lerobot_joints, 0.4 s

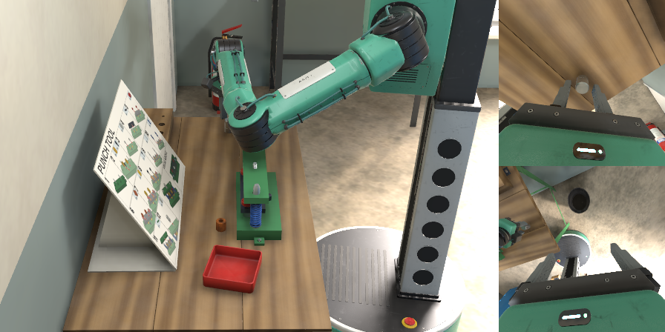R joints 113 55 -92 118 -71 98 -115, 478 -243 336, 0 0 -100, 0 -100 0, 110. L joints 61 25 -76 105 65 -97 121, 516 55 46, 0 1 -100, 73 -69 -1, 43. Torso joints 652. Base. Camera 233 1751 962, 11 -84 -53, -99 -14 2
{"right_j1.pos": 112.6, "right_j2.pos": 54.6, "right_j3.pos": -92.0, "right_j4.pos": 118.0, "right_j5.pos": -70.7, "right_j6.pos": 98.1, "right_j7.pos": -115.3, "right_grip.pos": 100, "left_j1.pos": 61.3, "left_j2.pos": 25.4, "left_j3.pos": -75.9, "left_j4.pos": 104.6, "left_j5.pos": 65.1, "left_j6.pos": -97.4, "left_j7.pos": 120.9, "left_grip.pos": 39, "t1.pos": 651.8, "forward.pos": 0.0, "left.pos": 0.0, "turn_left.pos": 0.0}

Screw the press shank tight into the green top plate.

{"right_j1.pos": 112.6, "right_j2.pos": 54.6, "right_j3.pos": -92.0, "right_j4.pos": 118.0, "right_j5.pos": -70.7, "right_j6.pos": 98.1, "right_j7.pos": -115.3, "right_grip.pos": 100, "left_j1.pos": 60.1, "left_j2.pos": 25.3, "left_j3.pos": -76.6, "left_j4.pos": 103.8, "left_j5.pos": 63.8, "left_j6.pos": -96.2, "left_j7.pos": 120.4, "left_grip.pos": 39, "t1.pos": 651.8, "forward.pos": 0.0, "left.pos": 0.1, "turn_left.pos": 0.0}
